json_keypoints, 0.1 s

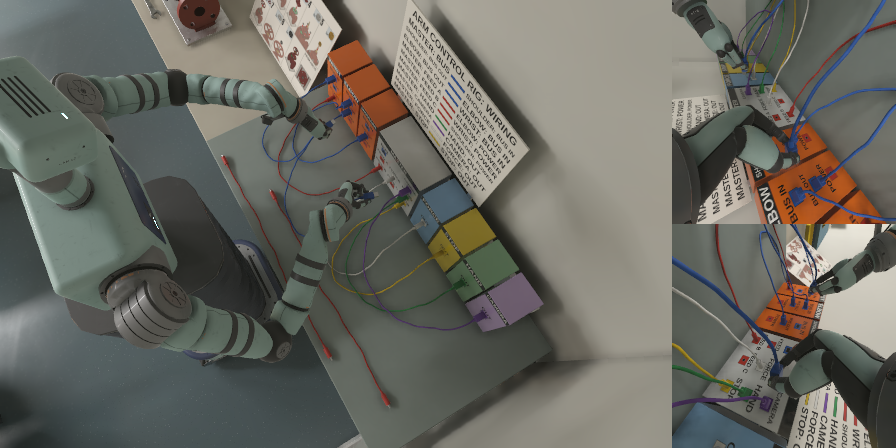R 549 -136 975, 75 -23 -62, 30 96 1, 5, tips 13 27 104, 13 51 105, 6 37 53. L 553 98 975, 58 27 -76, -24 96 16, 5, tips 12 -27 104, 13 -51 105, 5 -38 53. Base. Camera 260 -483 2058, 16 28 -95, 88 -48 1
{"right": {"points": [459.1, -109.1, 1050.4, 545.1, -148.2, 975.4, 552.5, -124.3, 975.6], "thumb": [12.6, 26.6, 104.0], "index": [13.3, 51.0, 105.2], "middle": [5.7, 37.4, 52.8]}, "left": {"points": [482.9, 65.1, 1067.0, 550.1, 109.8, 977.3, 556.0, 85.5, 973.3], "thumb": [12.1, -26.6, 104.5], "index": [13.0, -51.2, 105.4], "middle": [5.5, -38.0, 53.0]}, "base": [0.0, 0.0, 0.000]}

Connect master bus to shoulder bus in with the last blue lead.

{"right": {"points": [474.5, -78.7, 1048.9, 565.8, -101.3, 973.7, 568.7, -81.5, 973.9], "thumb": [13.6, 37.4, 100.6], "index": [14.8, 41.2, 102.0], "middle": [5.6, 37.4, 53.5]}, "left": {"points": [490.4, 59.3, 1059.8, 569.1, 87.4, 973.1, 571.5, 67.6, 971.1], "thumb": [13.9, -38.0, 101.0], "index": [15.2, -39.2, 101.4], "middle": [5.4, -38.0, 52.9]}, "base": [0.0, 0.2, 0.000]}
